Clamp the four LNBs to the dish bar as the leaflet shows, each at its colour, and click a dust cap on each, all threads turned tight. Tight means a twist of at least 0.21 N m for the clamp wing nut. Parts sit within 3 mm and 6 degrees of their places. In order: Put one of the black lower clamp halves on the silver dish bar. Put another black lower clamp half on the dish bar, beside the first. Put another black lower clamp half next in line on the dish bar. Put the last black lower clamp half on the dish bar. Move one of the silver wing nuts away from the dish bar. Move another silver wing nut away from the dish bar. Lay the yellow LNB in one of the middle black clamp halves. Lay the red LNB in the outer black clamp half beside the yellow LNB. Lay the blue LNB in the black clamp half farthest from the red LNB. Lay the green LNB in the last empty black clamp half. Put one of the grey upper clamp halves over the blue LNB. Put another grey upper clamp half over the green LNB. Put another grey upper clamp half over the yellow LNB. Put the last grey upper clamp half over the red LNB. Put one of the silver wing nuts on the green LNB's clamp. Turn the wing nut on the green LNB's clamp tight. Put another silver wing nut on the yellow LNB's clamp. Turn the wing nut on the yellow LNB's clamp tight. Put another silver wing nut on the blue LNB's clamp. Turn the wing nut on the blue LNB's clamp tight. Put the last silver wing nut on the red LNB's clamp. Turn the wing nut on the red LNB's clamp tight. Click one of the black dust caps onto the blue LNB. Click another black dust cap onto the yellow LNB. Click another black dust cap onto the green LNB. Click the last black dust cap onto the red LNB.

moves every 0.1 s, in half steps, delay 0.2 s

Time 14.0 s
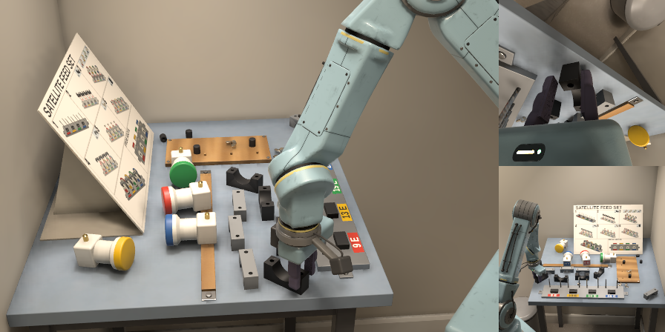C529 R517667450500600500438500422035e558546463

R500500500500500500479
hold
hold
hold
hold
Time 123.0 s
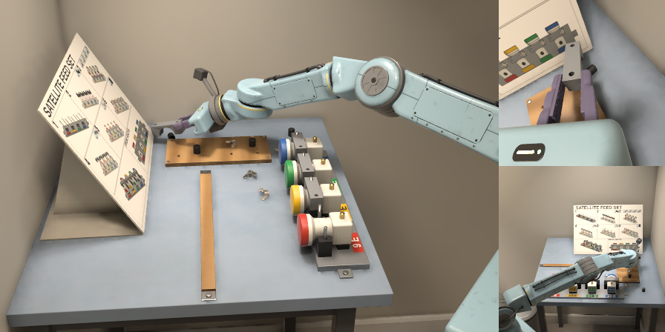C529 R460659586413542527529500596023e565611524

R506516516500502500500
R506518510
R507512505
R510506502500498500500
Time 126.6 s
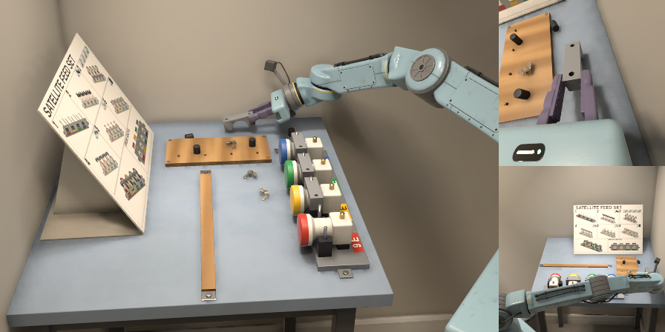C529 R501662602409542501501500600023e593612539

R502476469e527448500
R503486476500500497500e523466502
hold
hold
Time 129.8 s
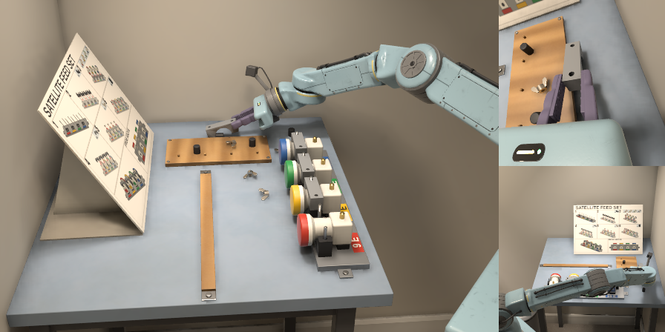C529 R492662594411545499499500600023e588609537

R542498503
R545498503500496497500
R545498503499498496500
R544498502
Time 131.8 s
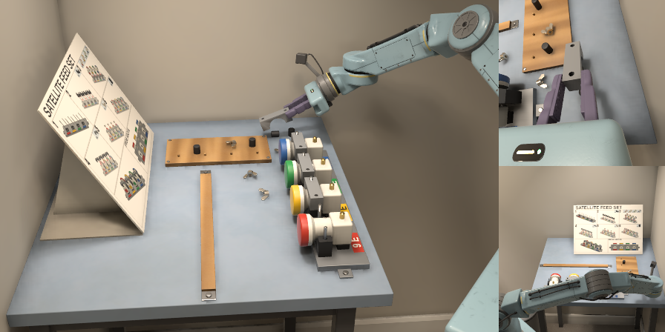C529 R523656593415552495494501600023e612590540

hold
hold
R500498500
hold
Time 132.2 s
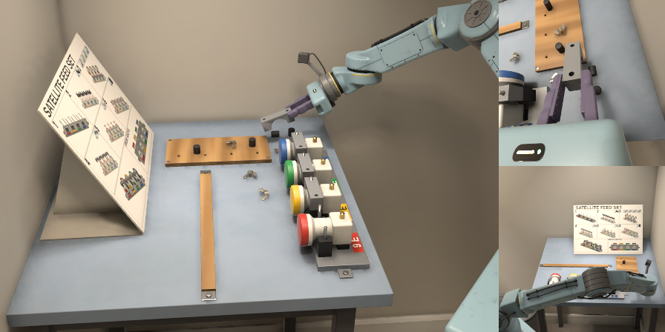C529 R524654588415552495494501600023e615586539

R500498500
R498498501
hold
hold
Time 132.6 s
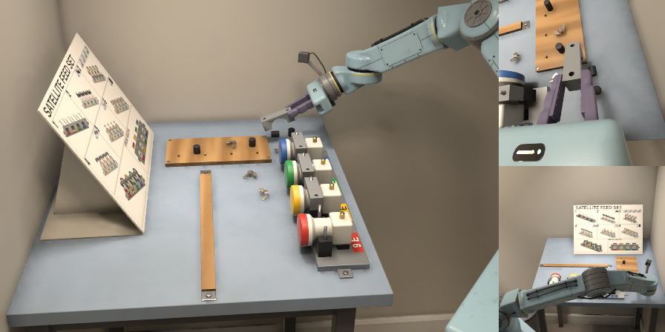C529 R524653588415552495494501600023e615586539

hold
R500480500
R500458500
R500426497499500498500
R501410489499504496500
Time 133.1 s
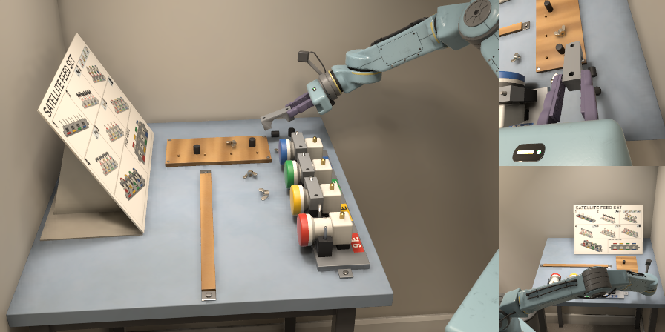C529 R524652589414552495494501600023e615585538

R502428456497514484500e499402450
R505462424494526471500e491386431
R507480404494534466500
R510488396495540464500
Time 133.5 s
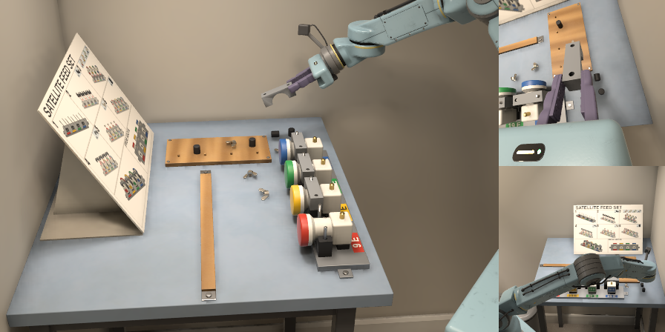C529 R524636585417556498500502600023e615569531

R511492403498538470500
R509492413502536477500
R510494423503534482500
R506496431502530487500
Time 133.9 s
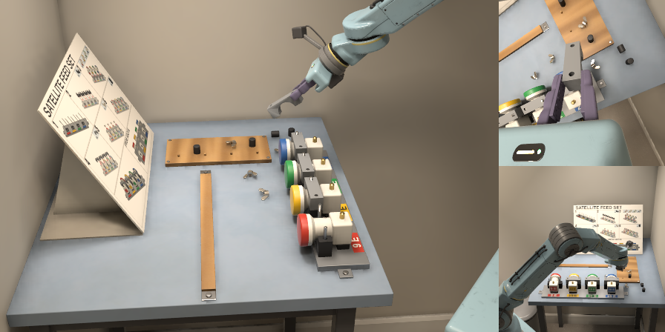C529 R526632566434573515525503597023e606545509

R504496438503526492500
R505498442503524495500
R504498444505524496500
R503500434506526498500
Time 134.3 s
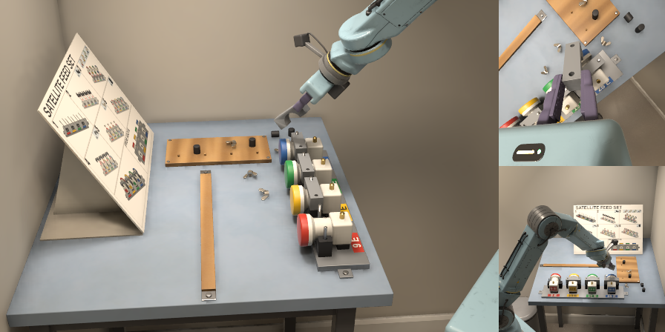C529 R529631548450580533550496587023e597534490

R504500419508532501500
R506500410511536501500
R509500397514542504500
R509502391518542508500
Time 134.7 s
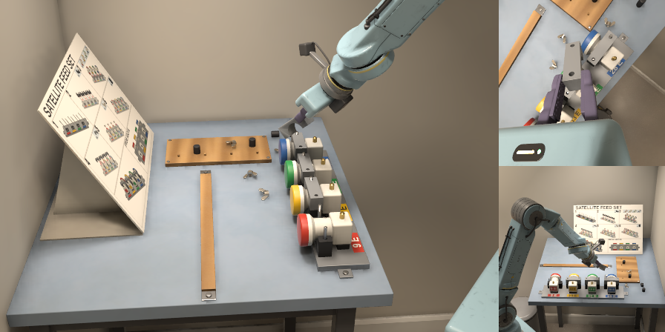C529 R529630533459578546567491574023e592529475

R510504396522540510500
R506508400528538510500
R504516401532536512500
R505520403534534515500
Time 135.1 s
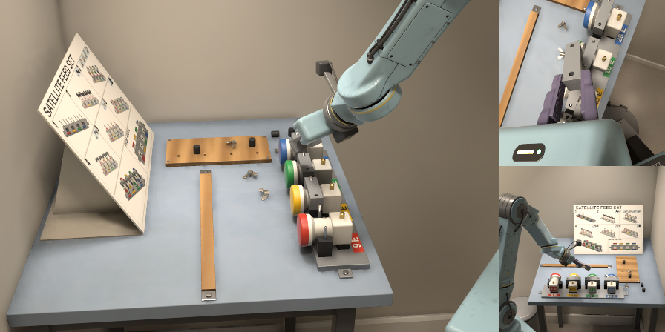C529 R532630511472569567587487548023e587527459

R504520404539530517500
R504522401544528520500
R505528403544526520500
R504536419536520517500
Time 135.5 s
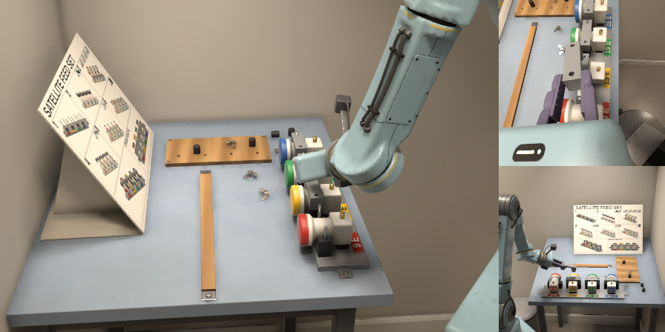C529 R533633490486545588597489522023e571534446

R502540448525512513500
R499542474512506505500
R499536493503502500500
R500520500
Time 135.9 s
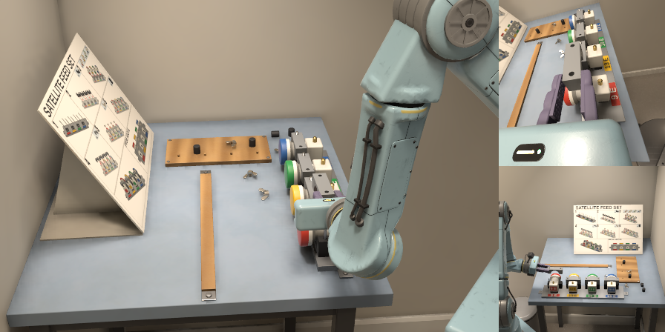C529 R534639473495518598600499505023e553550429

hold
hold
R500512500
R500526500
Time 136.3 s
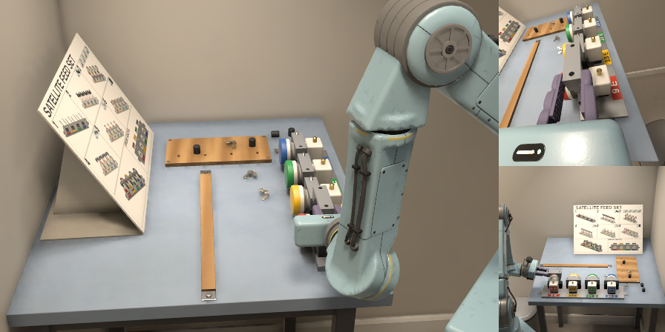C529 R534644472496517598600499505023e549555427

R500534500
R500538500
R500534500
R500524500
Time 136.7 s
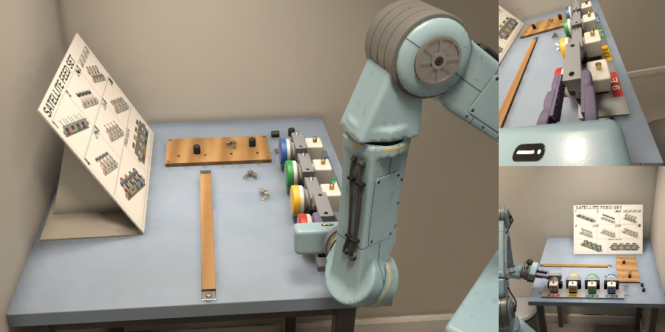C529 R534649472496517598600499505023e545559427

R500512500
hold
hold
hold
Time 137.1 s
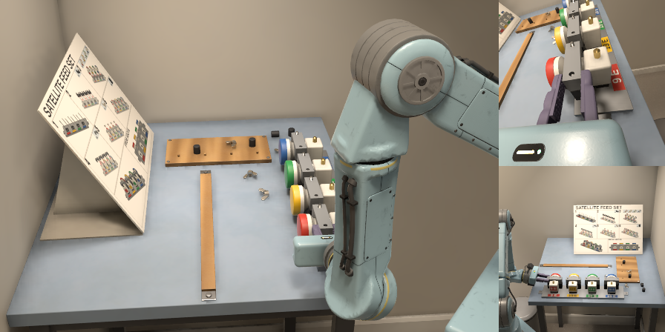C529 R534654472496517598600499505023e542564426

hold
R500502500
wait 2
R501502502500500500510
R503502500500500500508
hold
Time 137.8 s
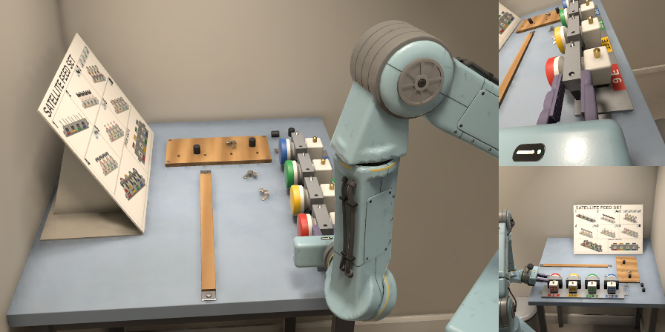C529 R534654472495517598600499505023e542564426

hold
hold
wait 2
R500480500
R498460504498502501500
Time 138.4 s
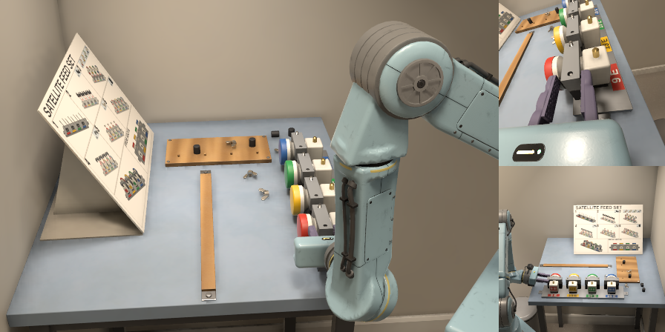C529 R534654472495517598600499505031e542564426

R489444520487508506500
R472438541474518512509
R459456559465530517500
R451488569462538520500
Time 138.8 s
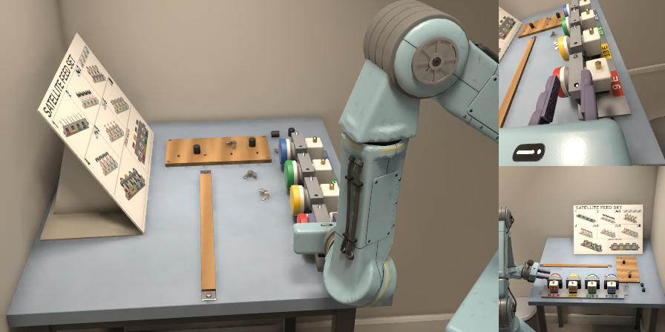C529 R533647474498521598600501502031e547556429

R447504573462544520500e510494597
R450504573465548517500
R451504572468552512500
R451504569473554508500
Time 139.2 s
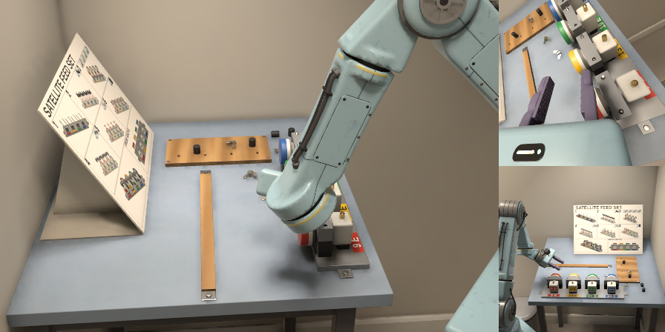C529 R523642489519548586595512472040e554547449

R453504568480554504500
R456504559484550500500
R459516554487548498500
R464534550492542494500
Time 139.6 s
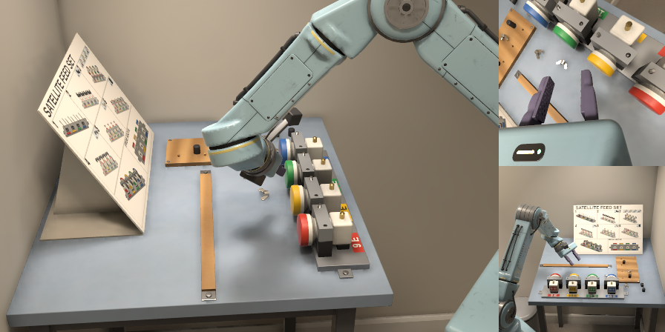C529 R512643504546565561575509434040e550556465

R466548546495538491500
R476570534498528494500
R491588523500516497500
R506572516499508498500
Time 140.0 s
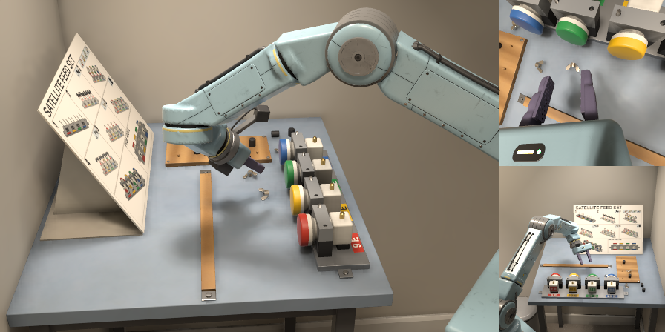C529 R504649515565566537549501413040e538577473

R516548512
R515518508
R506506500
hold
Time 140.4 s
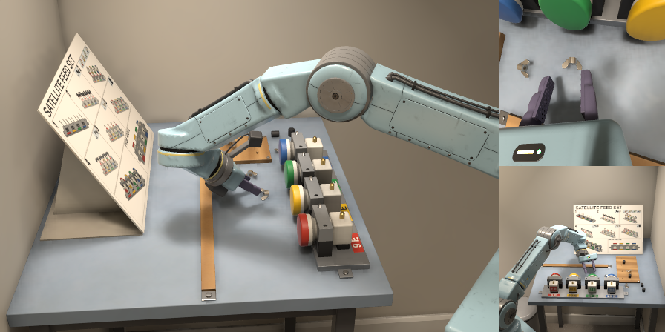C529 R504664519569565531541499409040e535590478

hold
R500500500498512507500
R501502502496524514500
R501502504496528517500e514498538
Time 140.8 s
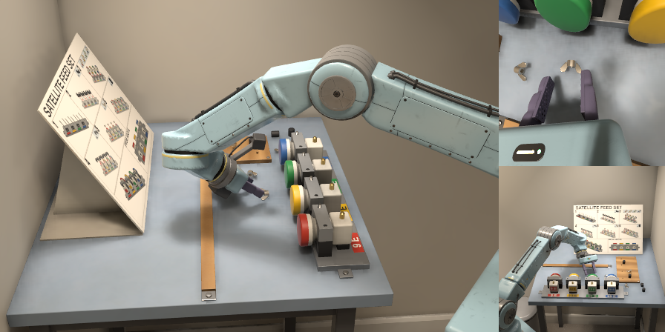C529 R505665519569565531542500409040e535589478

R501504502496526514500
R508510503497516508500
R514516504
R512516505
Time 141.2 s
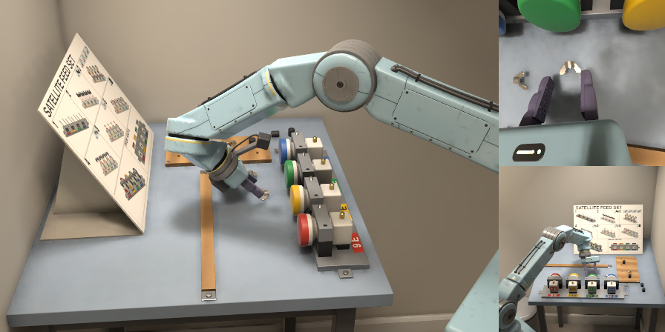C529 R505666520566573516523501403040e538589485

R511514506
hold
hold
hold
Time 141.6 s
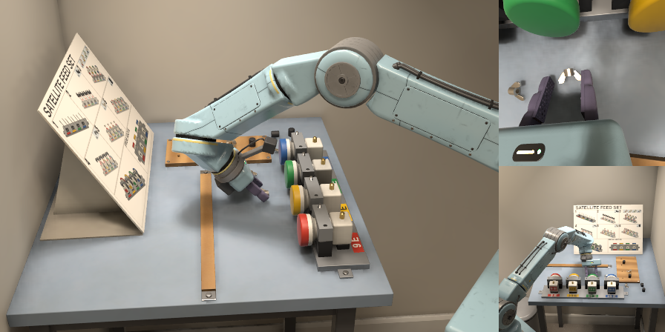C529 R508669521565574515522500402040e539589487

R500500500500500500485
hold
hold
hold
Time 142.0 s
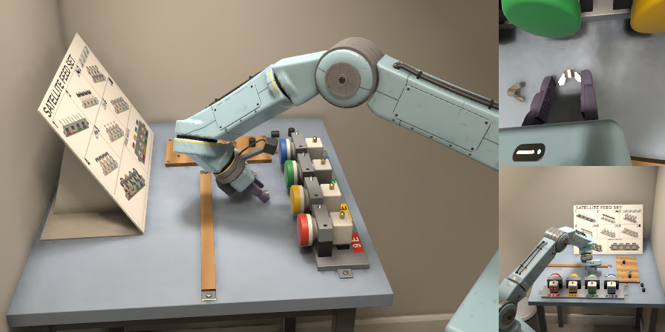C529 R508670521565574515522500402033e539589487

hold
hold
R500500500500500500490
hold
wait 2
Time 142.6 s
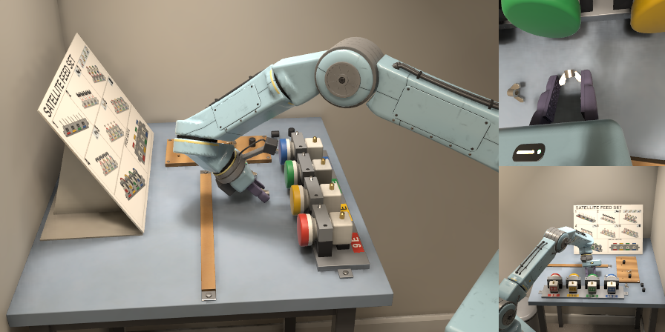C529 R508670521565574515522500402030e539589487

hold
hold
R500480500
R503456500501502502500
R504424502504502510500
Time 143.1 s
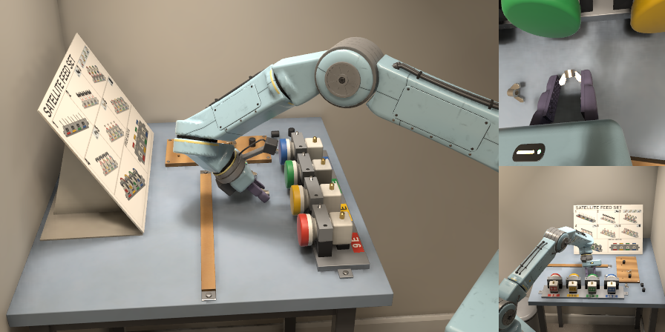C529 R508669521566574514522500402029e539589487

R508404506506504522500
R518408511510508539500e580380516
R525432513513512552500e601378521
R524458516513512558500
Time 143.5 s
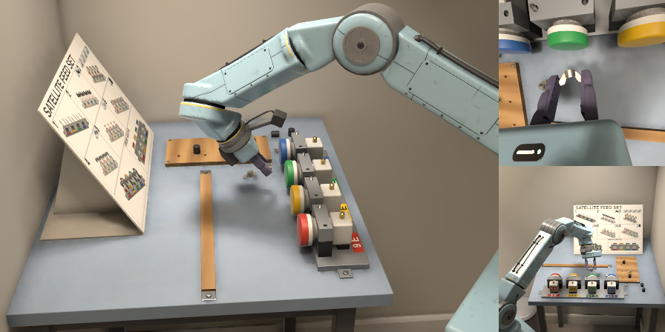C529 R510652522556581516519506402029e545575486

R520482511510512557500
R519498513509514556500
R519500513506514553500
R519500513506512553500
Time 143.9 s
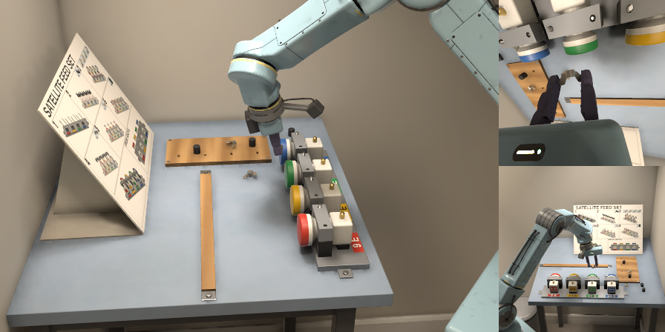C529 R515645525520596520504520402029e566552490

R520500514505512554500
R519498513502512551500
R516498512501512550500
R516496512499510548500
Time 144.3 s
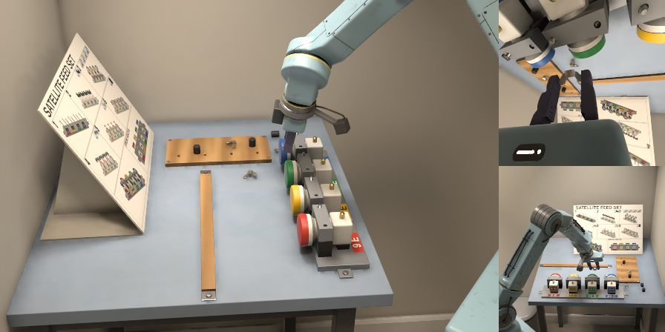C529 R520645527483596524485521403029e581541490

R518494511498508549500
R519496510498508549500
R519496510496508551500e538502531
R516502510497508542500e539514548
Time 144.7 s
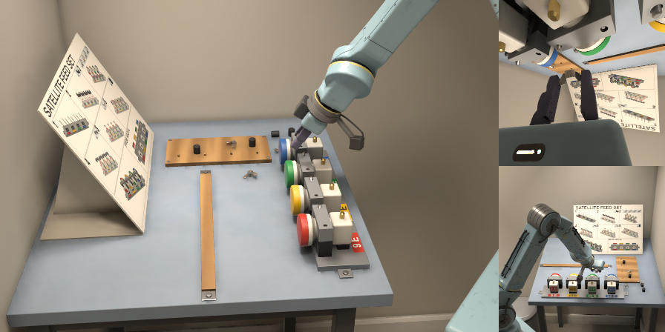C529 R524644529451583525471512405029e590537490

R513514512498506531500e522520547
R504516505499502517500e505518530
Re501508513
hold
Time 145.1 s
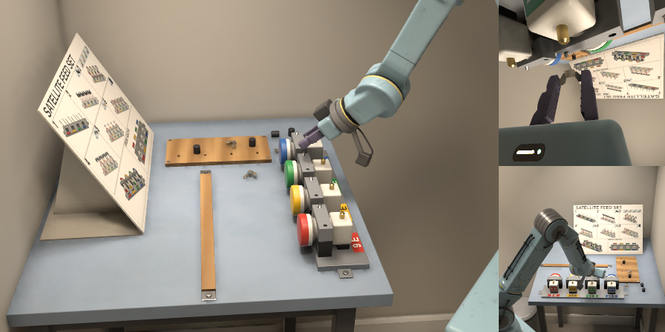C529 R527646531431567527464501407029e596539497

hold
R500502500
R500508500498500501500
R500514500
R500514500
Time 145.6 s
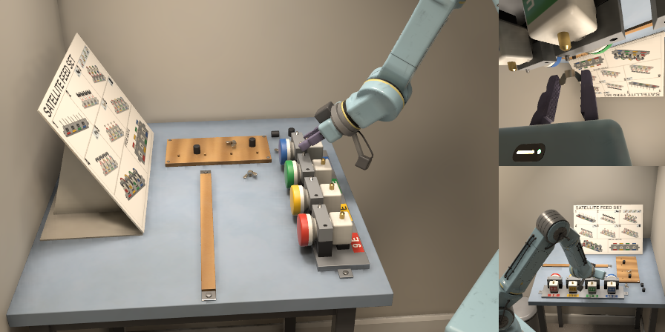C529 R527646531430567527464500407029e596540499

R500510500
R500508500
R500506500
hold
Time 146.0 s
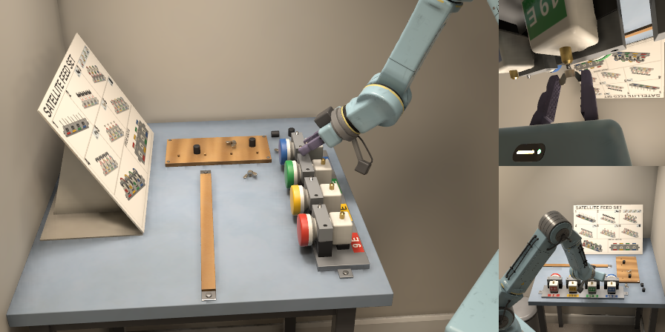C529 R527649531430566527464500407029e595542501

hold
R499502498500500500510
R499502496
hold
hold
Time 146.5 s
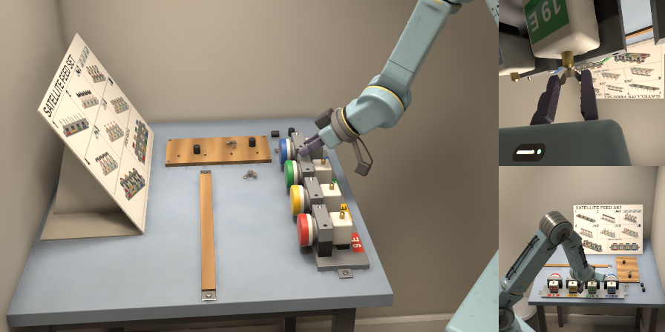C529 R527650531430566527464500407030e594542501

hold
R498500501
hold
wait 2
R499500498494498484500e496490483
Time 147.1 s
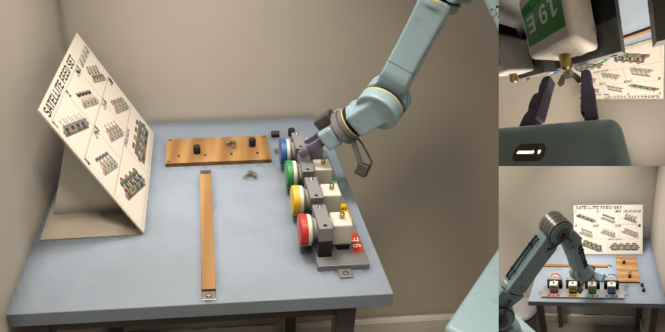C529 R527650531430566527464500407040e594542501

R500500497487498466500
R500498497484500461500
R501496502486502462500
R501498502487500461500
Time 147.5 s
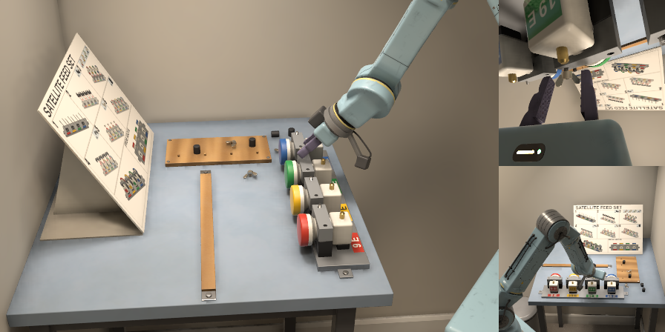C529 R527650530441578521465499406040e594541499

R500498500487500461500e495510515
R500498500486500459500e473510502
R499500496483498456500e454514493
R500502497482500455500e439520487
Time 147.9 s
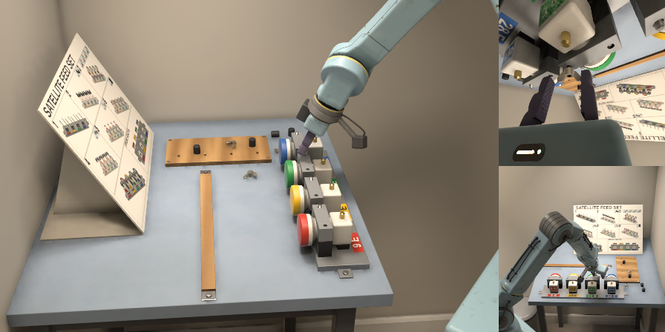C529 R527649531467594513464500407040e596542502

R497502500482502455500e429526485
R481500509489506469500
R469500519496510490500
R489502539499514498500
